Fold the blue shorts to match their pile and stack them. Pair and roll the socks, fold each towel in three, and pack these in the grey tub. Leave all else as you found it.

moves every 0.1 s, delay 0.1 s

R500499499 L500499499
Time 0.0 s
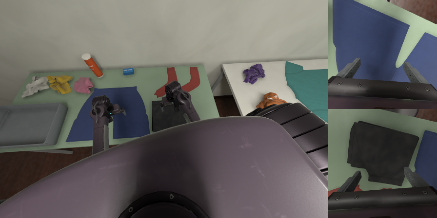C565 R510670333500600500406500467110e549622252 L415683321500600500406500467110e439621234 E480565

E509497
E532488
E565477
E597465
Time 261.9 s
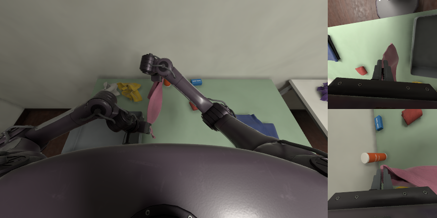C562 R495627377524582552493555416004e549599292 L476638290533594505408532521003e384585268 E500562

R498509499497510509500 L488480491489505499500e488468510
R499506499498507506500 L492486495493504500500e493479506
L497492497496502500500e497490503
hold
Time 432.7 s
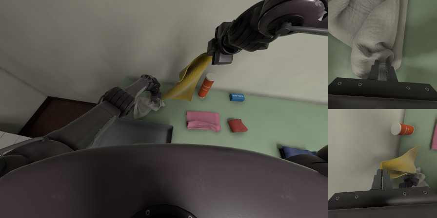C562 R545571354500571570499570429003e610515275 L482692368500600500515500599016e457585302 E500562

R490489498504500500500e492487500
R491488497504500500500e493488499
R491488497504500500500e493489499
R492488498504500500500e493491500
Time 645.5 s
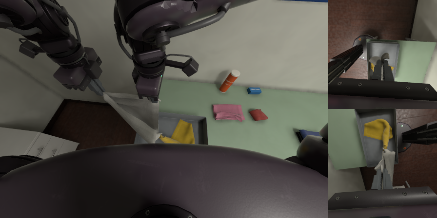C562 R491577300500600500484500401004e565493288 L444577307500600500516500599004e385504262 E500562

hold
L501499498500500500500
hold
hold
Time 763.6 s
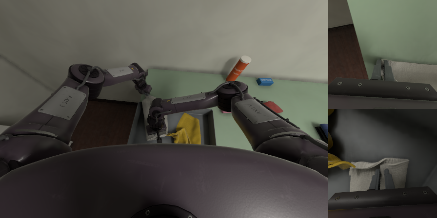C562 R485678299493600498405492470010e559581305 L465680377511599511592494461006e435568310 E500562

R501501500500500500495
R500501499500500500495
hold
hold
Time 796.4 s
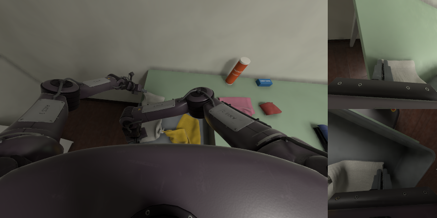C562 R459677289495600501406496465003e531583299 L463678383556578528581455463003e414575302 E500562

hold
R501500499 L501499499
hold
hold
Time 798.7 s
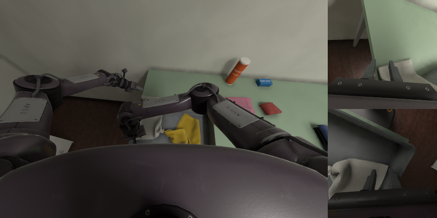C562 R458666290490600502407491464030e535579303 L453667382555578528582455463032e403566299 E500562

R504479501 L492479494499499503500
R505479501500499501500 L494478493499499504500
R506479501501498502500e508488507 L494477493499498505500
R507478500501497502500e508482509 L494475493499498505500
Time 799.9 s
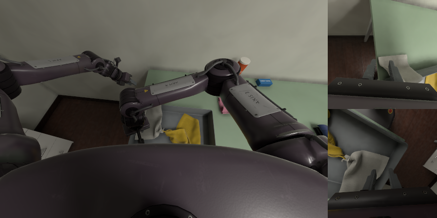C562 R464646291486599502410488458030e542563310 L447646376540587528590468470032e393549294 E500562

B500499499
B503491492
B509477480
B513463469
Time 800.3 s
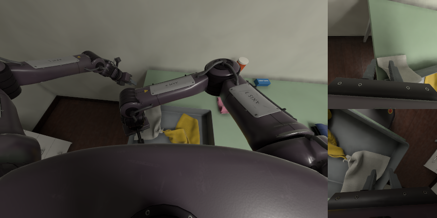C562 R465646292487599502410489458030e546563311 L448646377541587528590468470032e396549296 E500562

B515456463
B514459465
B511469474
B505485487
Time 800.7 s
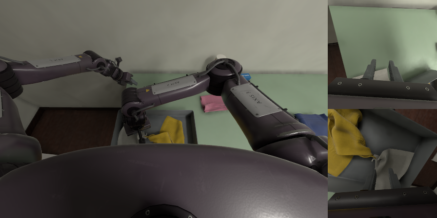C563 R462646291485599501410487458030e538563308 L446646375539588528590469470032e389548292 E500562

L489498494
hold
hold
hold
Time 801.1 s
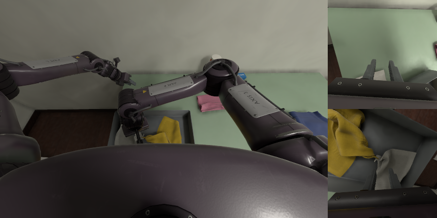C562 R464646291487599502410489458030e544563311 L447646376541587528590468470032e394549295 E500562

hold
hold
hold
hold
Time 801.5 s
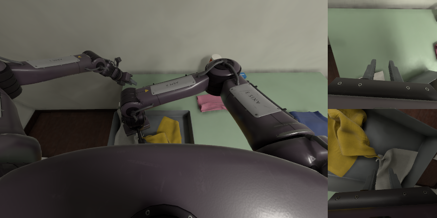C562 R463646291486599502410488458030e541563309 L447646376540587528590469470032e392548294 E500562

hold
R509492497501496499506e505489503 L502495490501499502504
R521483496501491499500e512475506 L505491481501499504500
R530475494501487499500e521470507 L507487472501498505500
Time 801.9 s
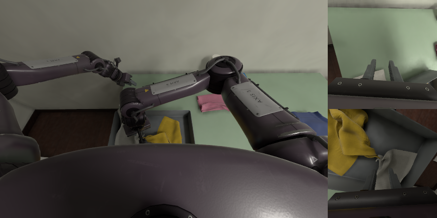C562 R468643291487599502413490452030e545558311 L448645372537588529591471470032e391547292 E500562

R536471493501484498500e524462506 L509486465502498506500
R538471494501483497500e527461503 L510487463502498506500
R538473495501483497500e527461499 L510489465501498506500
R539477497501483497500e531466497 L512492468501498506500
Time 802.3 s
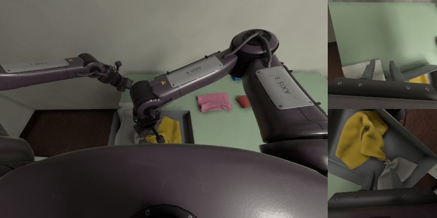C562 R483631289490599501427493432036e556541313 L451639357528590533594480473036e384543286 E500562

R541482498501484497500e534469494 L514495468501498506500
R542488499500485498500e534471490 L516496471502499505500
R543493500500485498500e538481489 L517498471501499504500
R543496501501485498500e540490488 L519501472501499503500
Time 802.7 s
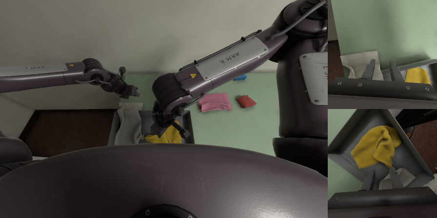C562 R501625289493600500445496417036e571529309 L457638344521591535596488475036e384542285 E500562

R544498502501485498500e541494485 L521503473501500503500
R545498504501486498500e544497482 L523505473501500504500
R545498506501487498500e545497478 L526507475501499504500
R547499508500486498500e544499473 L530510476501500503500
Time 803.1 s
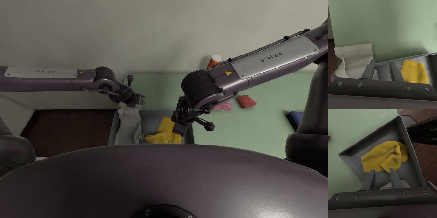C562 R520624291496600500464499407036e591527301 L467640333516591537597493475036e390543292 E500562

R547499509500486498500e544502469 L532512476501500503500
R548499510501486498500e544503464 L534513477501500503500
R548499512501487498500 L535515478501500503500
R548499513500487498500 L536518480
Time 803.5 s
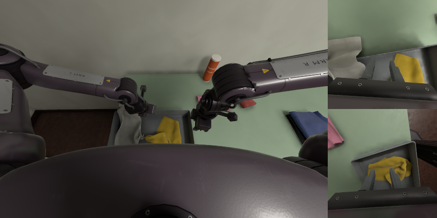C562 R541624296498600500484500401036e610529284 L481646323512591539597498475036e406547305 E500562

R547499514500487498500 L537519481501500501500
R538499512501490498500 L530516486501501501500
R526499508501493499500 L520511490
R511499503 L508506495
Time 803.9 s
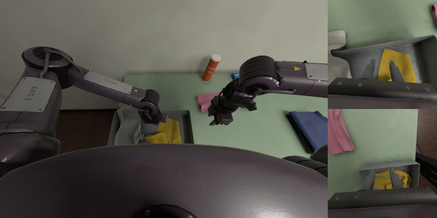C562 R557624301499600500500500400036e620534270 L493653317510591540597500474036e422555311 E500562

R501499500500499499500 L501502498
hold
hold
hold
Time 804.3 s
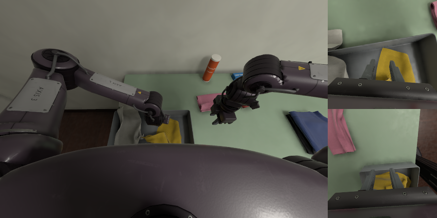C562 R558624301500600500501500400036e621534269 L495654317511591540597500474036e424556311 E500562

hold
L500504499499502500500
R499499499 L500511500498504499500
L500517502498506499500
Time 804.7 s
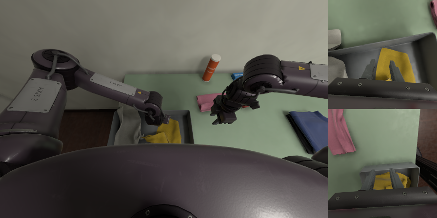C562 R558624301500600500500500400036e620534269 L495656317512592538596499472036e422557310 E500562

L502521503498507498500e496503499
L502522504498507498500e498505498
L502521504498505499500e499508499
L502522504499503499500e502510499
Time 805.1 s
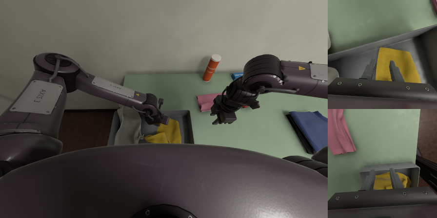C562 R558624301500600500500500400036e621534269 L496666319517593533593496463036e422559310 E500562

L502522504500502499500
L501522505
L502521506
L501516505
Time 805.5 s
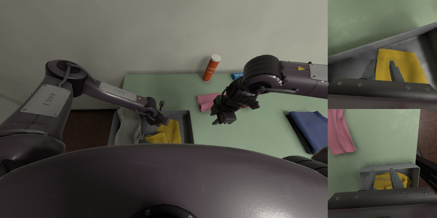C562 R558624301500600500500500400036e621534269 L497676322518593533592496461036e424565309 E500562

L500510503
L500504501
hold
hold
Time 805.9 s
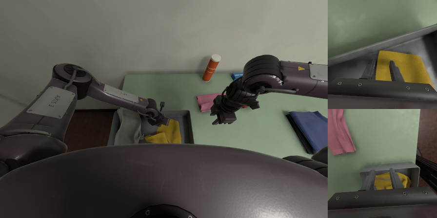C562 R558624301500600500500500400036e621534269 L498679323518593533592496461036e425566309 E500562

hold
hold
L498500500
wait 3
L500501500
L501503501
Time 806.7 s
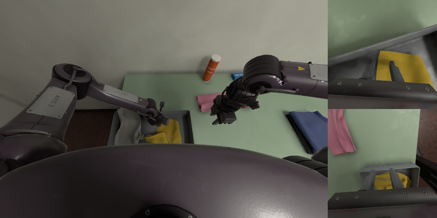C562 R558624301500600500500500400036e621534269 L497679323518593533592496461036e425567309 E500562

L501503501
L500503501500500499500
hold
hold
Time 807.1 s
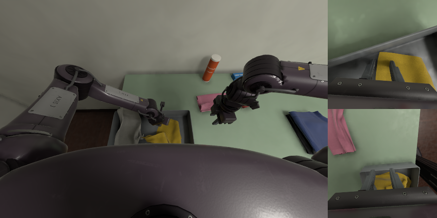C562 R558624301500600500500500400036e621534269 L498681324519593533592495461036e425567309 E500562

hold
L500500500
L500501500
L500502500
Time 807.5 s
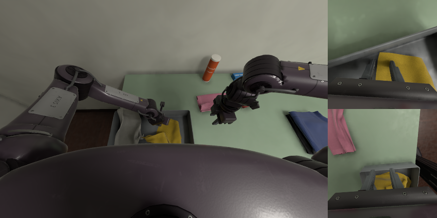C562 R558624301500600500500500400036e621534269 L498681324519593533592495461036e426568309 E500562

hold
L499502499
hold
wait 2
L499502499500500501464
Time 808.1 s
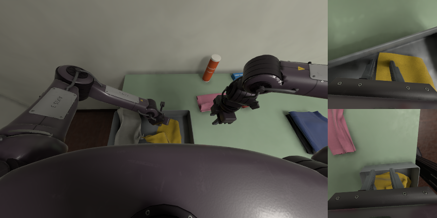C562 R558624301500600500500500400036e621534270 L498681325519592533592495461036e426568309 E500562

hold
L499501499500500500500
hold
hold
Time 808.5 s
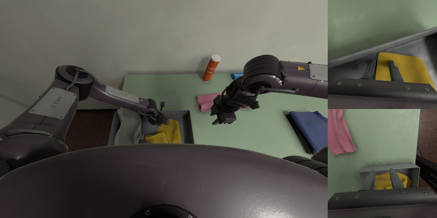C562 R558624301500600500500500400036e621534270 L498681325519593533592494461020e426568309 E500562

hold
hold
hold
hold
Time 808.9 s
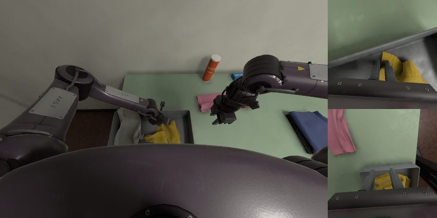C562 R558624301500600500500500400036e621534270 L498681325519592533592495461011e426568309 E500562

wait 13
L497497497
L497491495
L497485493
L498479493
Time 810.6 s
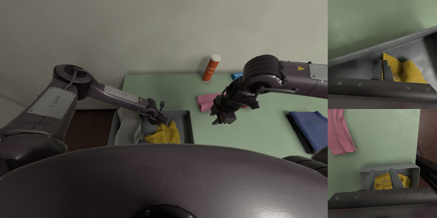C562 R558624301500600500500500400036e621534269 L498679323519593533592495461003e424566309 E500562

L499477493500500501500
L499477494
L499477496
L498477498
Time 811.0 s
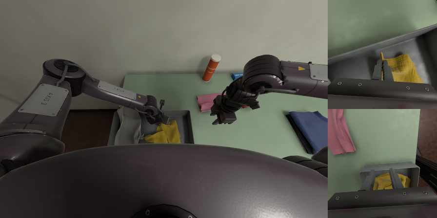C562 R558624301500600500500500400036e621534269 L497669321518593533592496461003e422561310 E500562

L498477499499500499500
L498478500498499499500
L499478499498497498500
L499477499498497498500e494486500
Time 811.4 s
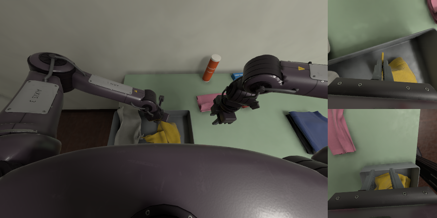C562 R558624301500600500500500400036e621534269 L497659321519593531593494463003e418556309 E500562

L499477499497497498500
L499477499497496497500
L498477499497495497500
L498478499496495497500
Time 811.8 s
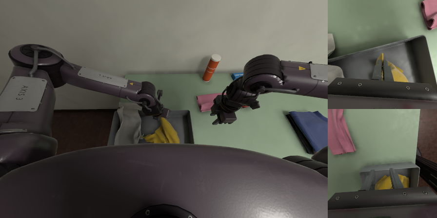C562 R558624301500600500500500400036e621534269 L497649321521594529594489469003e415550308 E500562

L499482500497496497500
L499487499498497498500
hold
L500498500500499499500
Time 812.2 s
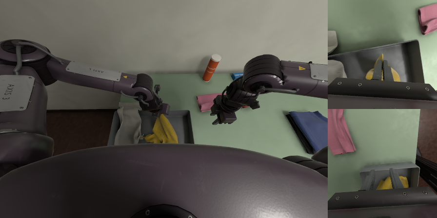C562 R558624301500600500500500400036e621534269 L497642321522594526595484474003e413548308 E500562

hold
L499499499
hold
hold
hold
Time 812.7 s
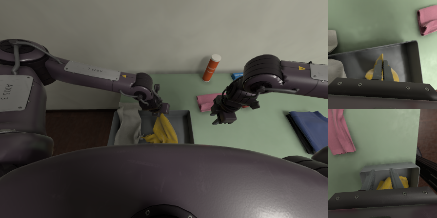C562 R558624301500600500500500400036e621534269 L497642321523594526595484475003e412548307 E500562

L499500499
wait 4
L499498499
L499493499500500499500
L498486500500501497500
L498479500501502496500
L498473500501502495500
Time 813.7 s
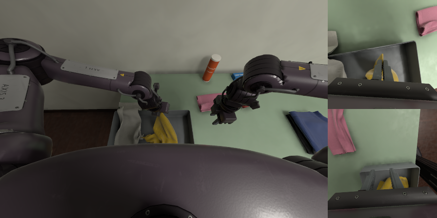C562 R558624301500600500500500400036e621534269 L496638321525593526595482473003e408545306 E500562

L498471500501501495500e483487490
L497472500501501495500e484487490
L498472501501502494500e483488488
L498472501501502494500
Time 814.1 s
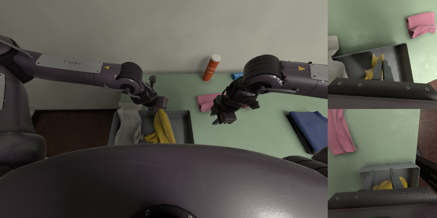C562 R558624301500600500500500400036e621534269 L496626322533591527592475471003e401540301 E500562

L498471500501502495500
L498471500502502495500
L498472501502502495500
L498472501501502495500
